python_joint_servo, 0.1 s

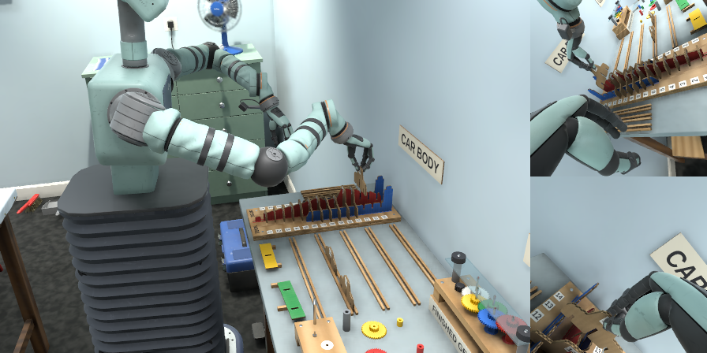R joints 66 22 -51 77 54 -90 81, 610 -22 134, 6 0 -100, 100 7 6, 0, tips 13 32 104, 17 44 106, 3 45 105. L joints 52 78 -59 129 78 -53 38, 408 193 137, 0 0 -100, -70 71 0, 30, tips 12 -18 105, 18 -60 106, 4 -61 105. Torso joints 285. Base. Camera 265 -1309 751, 5 90 -43, 100 -8 -5
right.servo_j([1.152, 0.380, -0.886, 1.341, 0.944, -1.565, 1.418])
right.gripper.move(0.000)
right.move_thumb(0.013, 0.032, 0.104)
right.move_index(0.017, 0.044, 0.106)
right.move_middle(0.003, 0.045, 0.105)
left.servo_j([0.904, 1.366, -1.033, 2.248, 1.354, -0.930, 0.663])
left.gripper.move(0.030)
left.move_thumb(0.012, -0.018, 0.105)
left.move_index(0.018, -0.060, 0.106)
left.move_middle(0.004, -0.061, 0.105)
torso.move(0.285)
base.move(0.000, 0.000, 0.000)

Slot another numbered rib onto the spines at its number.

right.servo_j([1.142, 0.384, -0.883, 1.337, 0.936, -1.524, 1.400])
right.move_thumb(0.014, 0.042, 0.101)
right.move_index(0.017, 0.037, 0.103)
right.move_middle(0.004, 0.042, 0.104)
